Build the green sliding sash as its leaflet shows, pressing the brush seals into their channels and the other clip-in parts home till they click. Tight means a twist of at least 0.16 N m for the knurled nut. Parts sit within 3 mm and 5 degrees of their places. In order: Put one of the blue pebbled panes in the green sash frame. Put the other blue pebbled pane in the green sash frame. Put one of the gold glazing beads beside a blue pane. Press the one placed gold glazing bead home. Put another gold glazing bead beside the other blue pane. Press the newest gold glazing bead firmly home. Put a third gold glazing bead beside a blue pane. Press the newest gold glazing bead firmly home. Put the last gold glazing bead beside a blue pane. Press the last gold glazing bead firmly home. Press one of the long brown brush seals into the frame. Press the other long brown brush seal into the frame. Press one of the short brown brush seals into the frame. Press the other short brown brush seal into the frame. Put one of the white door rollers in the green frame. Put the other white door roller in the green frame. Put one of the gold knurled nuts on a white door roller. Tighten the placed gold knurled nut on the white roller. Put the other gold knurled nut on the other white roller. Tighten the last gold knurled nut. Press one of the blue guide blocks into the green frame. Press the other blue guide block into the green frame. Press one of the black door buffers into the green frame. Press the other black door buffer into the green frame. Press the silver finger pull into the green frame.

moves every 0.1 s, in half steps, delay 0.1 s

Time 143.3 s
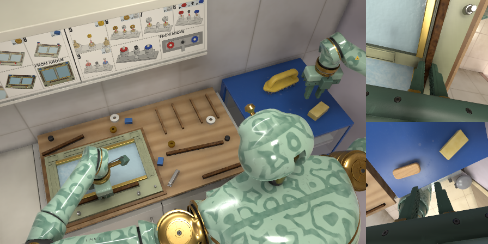C554 R610722438500600500599500510028e669686400 L434763368498600501535502406011e416698299

L497528498
L497516498
L498504499
L498500499
hold
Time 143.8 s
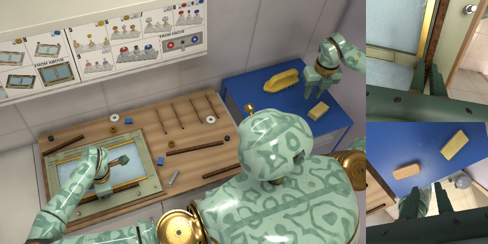C554 R609722438500600500599500510028e669686400 L434763368499600500535501406011e416698299

hold
hold
L498500499500500500510
hold
L500498497
L501490498
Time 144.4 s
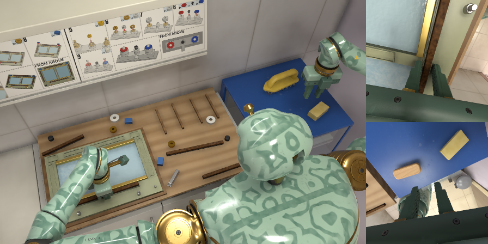C554 R609722438500600500599500510028e669686400 L434763368499600500535501406021e416698299

L502478501
L505460504
L513448507
L542454523503502500500e494474535
L574466544504504501500
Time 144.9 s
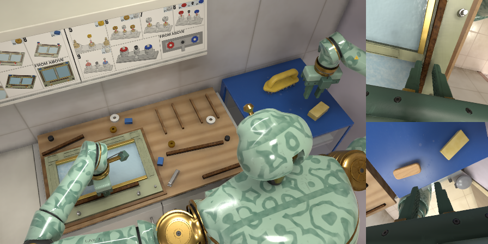C554 R609722438500600500599500510028e669686400 L436754369499600501535501406021e416695302

L600480560503504502500
L614494568504504501500
L620500570506506499500
L620500570506506499500e532476640
L620500570507504500500e547480640
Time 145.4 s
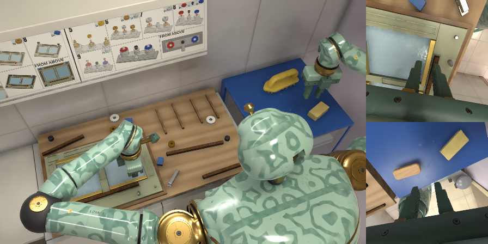C554 R609722438500600500599500510028e669686400 L463751386497600505530505405021e419686334

L622500571507504500500e558484634
L622500571506506499500
L623500569507506497500
L621504568508504499500
L614510568507504500500
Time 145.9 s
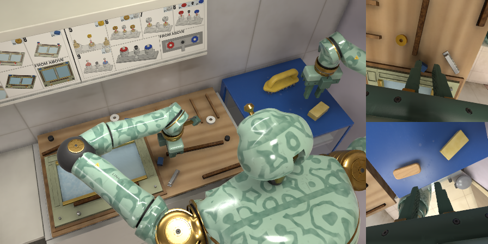C554 R609722438500600500599500510028e669686400 L495751405497599509526510404021e438684366

L584526554506504499500
L550542534
L518542516
L504532508
L500516503
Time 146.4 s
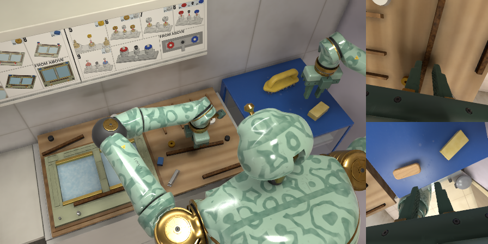C554 R609722438500600500599500510028e669686400 L510759415497599512524513404021e449689377

hold
hold
hold
L500506500
L500512500
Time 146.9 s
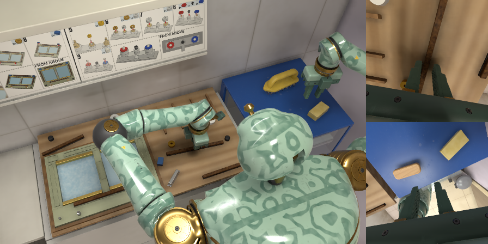C554 R609722438500600500599500510028e669686400 L510760415497599513524513404021e449690377

L500522500500502500500
L500528503
L500526503
L500518500
L500508500
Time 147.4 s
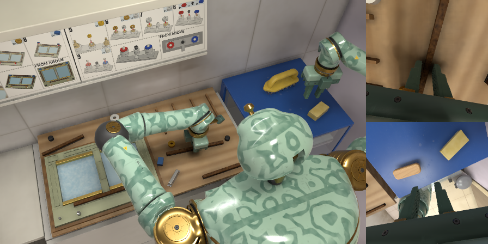C554 R609722438500600500599500510028e669686400 L510766416497599512523513404021e449694378

hold
hold
L500500497500500500479
hold
hold
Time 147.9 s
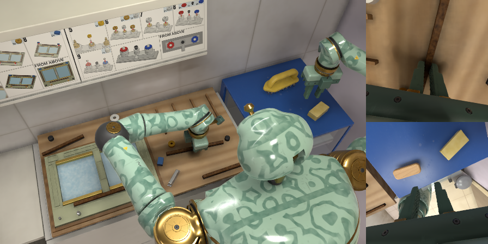C554 R609722438500600500599500510028e669686400 L510767416497599513524513404011e449694378

L500500500
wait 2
L501490498
L501478496
L501460496
L499446494
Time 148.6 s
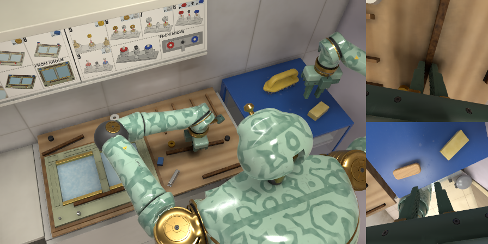C554 R609722438500600500599500510028e669686400 L510762415497599513524513404011e449691377

L486440492
L466444493500498500500
L428460494502496501500
L391480500
L370492499500496503500
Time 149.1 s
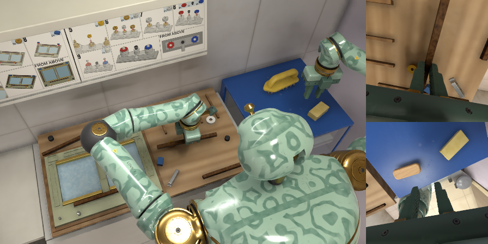C554 R610722438500600500599500510028e669686400 L496751414497599514525514404011e439684367

L364498500500494503500
L363500502502494504500
L364500503
L364500503502496504500
L363500502502494504500
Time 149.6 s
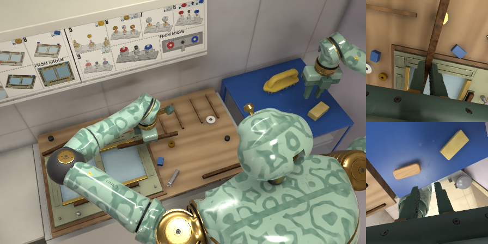C554 R609722438500600500599500510028e669686400 L460751414494599515529516405011e424685347

L364498500502494504500
L364500500502494504500
L364502503
L372508503503496502500
L404526507503496502500
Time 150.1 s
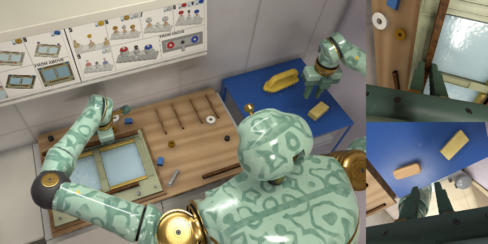C554 R609722438500600500599500510028e669686400 L425751414492598516532518407011e419688335

L443540508
L474540508
L491528506
L499514502
hold
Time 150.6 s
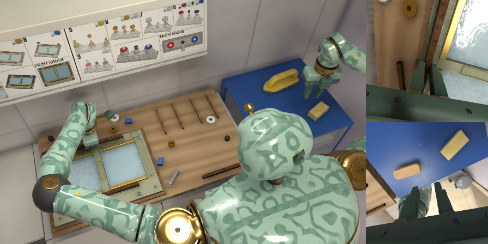C554 R609722438500600500599500510028e669686400 L416759416491598517533519408011e419692336

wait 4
L502498501
hold
hold
hold
L500504500497498500500
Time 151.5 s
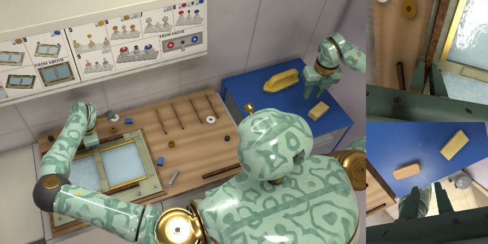C554 R609722438500600500599500510028e669686400 L417759416491598517533519408011e419692336

L500508500494498501500
L500510500
L501508498498500499500
L502504497498500499500
L504504495494500498500
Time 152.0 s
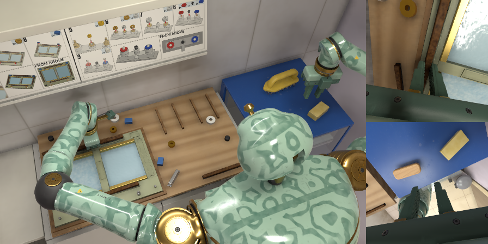C554 R609722438500600500599500510028e669686400 L417761416492599514535516408011e419692338

L504506498487500493500
L502508501483500490500
L500508500487500491500
hold
hold
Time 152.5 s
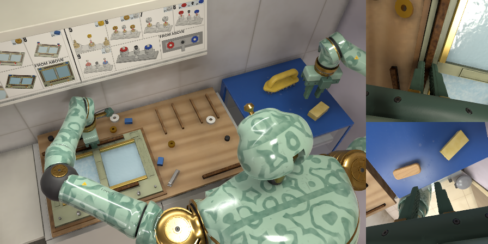C554 R609722438500600500599500510028e669686400 L417762416498600504535505406011e421692344

hold
L501508498
L501516498
L501524498
L501530498
L500532497
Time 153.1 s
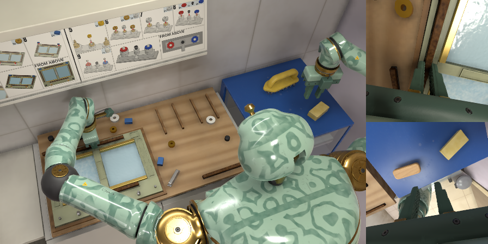C554 R610722437500600500599500510028e669686400 L417763416497600504535505406011e421693344

L500530497
L500518497
L500506497
L501502498
L501502498
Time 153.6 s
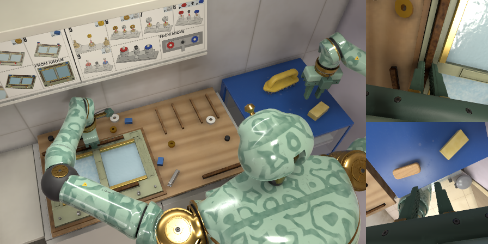C554 R609722438500600500599500510028e669686400 L417763416498600504535505406011e421693344

hold
hold
L500500500500500500500
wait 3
L500500500500500500510
hold
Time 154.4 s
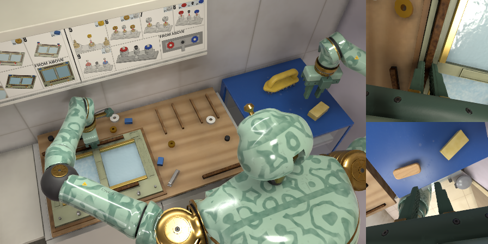C554 R609722438500600500599500510028e669686400 L417763416498600504535504406021e421693344

L501498498
L501492498
L501482496
L503468490
L507454483
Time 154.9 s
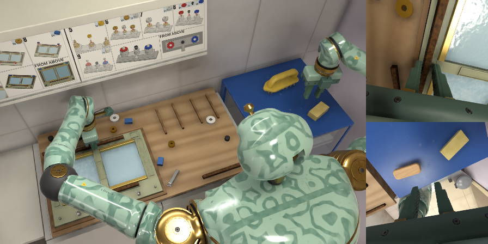C554 R609722438500600500599500510028e669686400 L417759415498600504535505406021e421691342

L530450472
L560456462
L591472463500500497500
L616488473
L628498480
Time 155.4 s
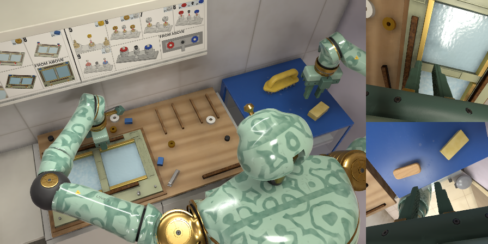C554 R609722438500600500599500510028e669686400 L435750408498600505535505406021e419687336

L635502481
L636502480497500498500
L634500479
L635500482
L635502482498500499500
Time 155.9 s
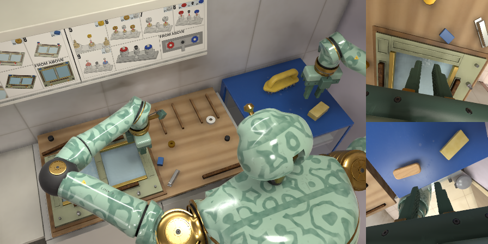C554 R609722438500600500599500510028e669686400 L470750403498600504535504406021e424686347

L636502480
L636500480e557494581
L635500482498500496500
L635500482
L633500480
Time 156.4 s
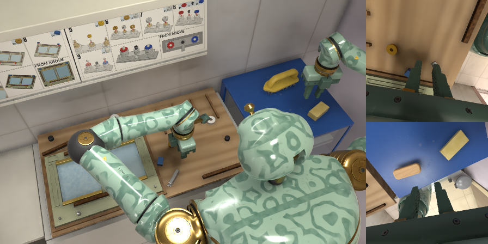C554 R609722438500600500599500510028e669686400 L505751399499600502535502406021e440685369

L634500479498500499500
L634504479
L630510481
L597526486
L557540492500500497500
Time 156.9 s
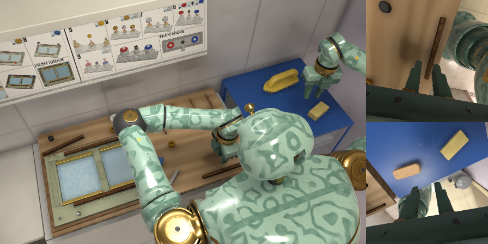C554 R610722438500600500599500510028e669686400 L536753395499600501535502406021e466688386

L525542496
L510532497
L501516498
L501506498
hold
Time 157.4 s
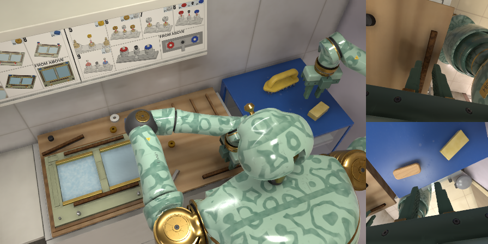C554 R609722438500600500599500510028e669686400 L539760394500600501535501406021e469693387

hold
L500506500
L500512500
L500522500
L500528497
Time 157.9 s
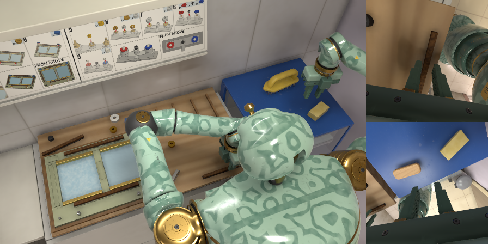C554 R609722438500600500599500510028e669686400 L539763394500600501535501406021e469695387

L500526497
L501518498
L500508500
hold
hold
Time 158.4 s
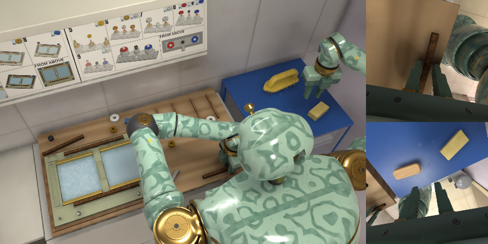C554 R609722438500600500599500510028e669686400 L539767394500600501535501406021e469697387

hold
L500500500500500500479
hold
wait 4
L501490498
L501478498
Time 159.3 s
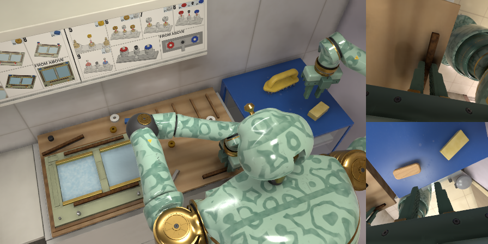C554 R609722438500600500599500510028e669686400 L539767394500600501535501406011e469697387

L498462499
L498450499
L490444500500506500500
L476446502500514500500
L445460504502532501500
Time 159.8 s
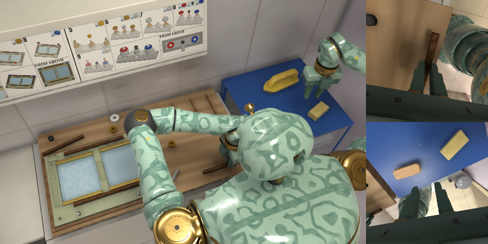C554 R609722438500600500599500510028e669686400 L538755394500600502532501405011e466689386

L416474506503552502500
L396488506503564502500
L391496507505566504500
L390498509506568502500
L390498509504568501500
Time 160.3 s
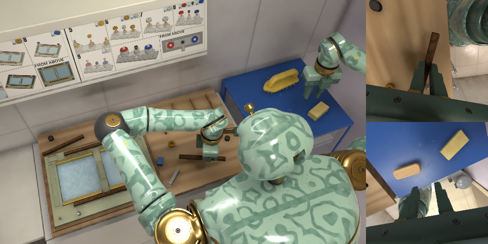C554 R609722438500600500599500510028e669686400 L514751396500600506482506402011e444681371

L388500508504568501500
L388500508504568501500
L390500509506568499500
L389500511506568499500
L391504510504568498500
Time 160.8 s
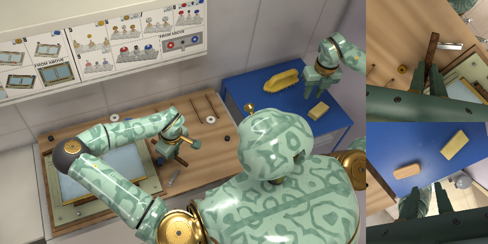C554 R609722438500600500599500510028e669686400 L485751399506599509428510431011e425680348

L400510509504564498500
L431528507503546500500
L464542506502526501500
L489540505
L500528503
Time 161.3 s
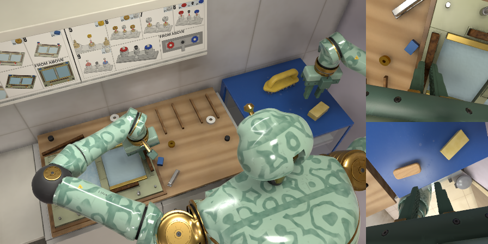C554 R609722438500600500599500510028e669686400 L466757400510599508407512465011e421685339

L502514501
hold
L500500500500502500500
hold
L501498498500500500500
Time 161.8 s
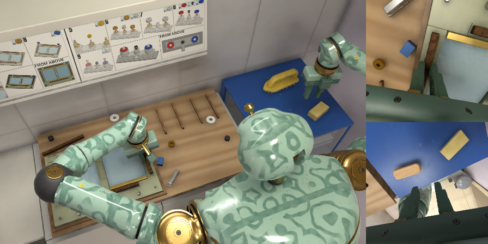C554 R609722438500600500599500510028e669686400 L466760401510599508407512466011e421686340

L501498498
hold
hold
L500504500
L502508501
L502508501
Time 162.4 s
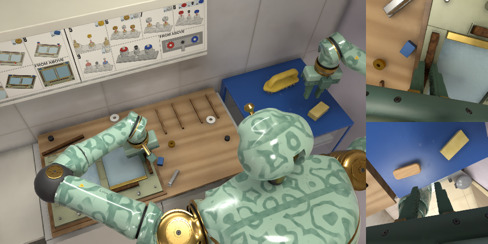C554 R609722438500600500599500510028e669686400 L466761401510599508407512466011e421686340

L500506500
L498504496500500503500
L496504495498500506500
L496506495492500511500
L500508497487500518500
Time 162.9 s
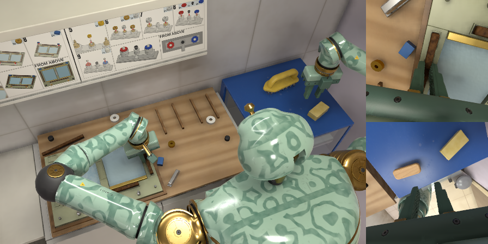C554 R609722438500600500599500510028e669686400 L466762401508599507407510466011e422686342

L501506498491500516500
hold
hold
L500500497498500499500
hold
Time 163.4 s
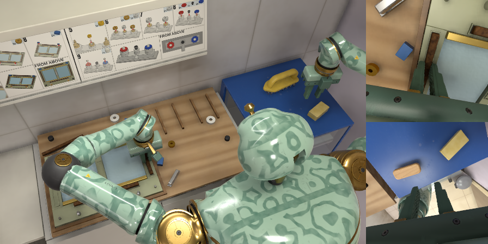C554 R609722438500600500599500510028e669686400 L466763401500600502406500465011e424684347

hold
L500508497
L500516497
L500524497
L500530497
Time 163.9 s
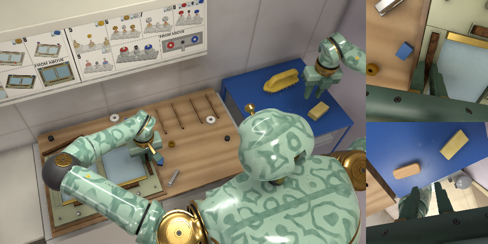C554 R610722438500600500599500510028e669685400 L466763401499600502406500465011e424684347

L500532497
L500530497
L501518496
L501506496
L501502496
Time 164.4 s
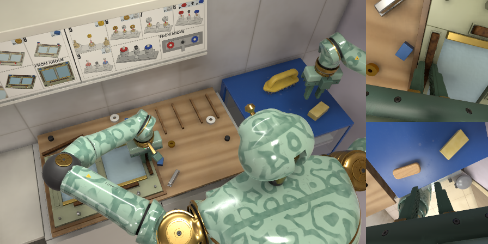C554 R609722438500600500599500510028e669686400 L466763401499600502406500465011e424684347

hold
hold
hold
L500500500500500500500
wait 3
L501500498500500500510
L501500498500500500508
